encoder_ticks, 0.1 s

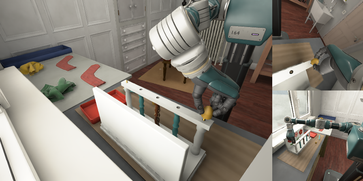R joints 89 -7 -73 15 110 -104 -103, 625 67 227, 0 1 -100, -64 77 1, 18, tips 15 30 124, 24 65 126, 6 63 124, -10 43 56, -22 42 50. Torso joints 711. Base. Camera 952 134 484, -59 -59 -55, -68 73 -5
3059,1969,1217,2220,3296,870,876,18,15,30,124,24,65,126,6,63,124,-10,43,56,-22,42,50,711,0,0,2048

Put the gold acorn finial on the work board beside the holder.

3043,2051,1196,2426,3341,924,1004,4,17,48,119,22,53,122,6,56,122,-10,42,56,-21,41,51,711,0,0,2048
